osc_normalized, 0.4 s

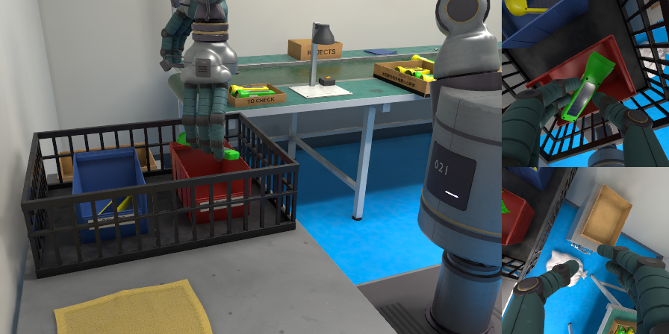R 728 -514 1029, 31 -15 -94, 41 -87 27, 56, tips 0 -28 232, 37 36 235, 0 56 235, -37 86 235. L 740 -206 915, 2 5 -100, -49 -87 -5, 43, tips 0 30 238, 37 -21 235, 0 -42 237, -37 -86 235. Camera 1023 835 1318, -32 -85 -41, -94 34 1

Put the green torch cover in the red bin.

[0.000, 0.000, 0.000, 0.000, 0.000, 0.000, 0.44, 0.000, 0.000, 0.000, 0.000, 0.000, 0.000, 0.000, 0.000, 0.000, 0.000, 0.000, 0.000, -0.001, 0.002, -0.415, 0.002, 0.001, 0.006, 0.72, 0.000, 0.000, 0.000, 0.000, 0.000, 0.000, 0.000, 0.000, 0.000, 0.000, 0.000, 0.000]
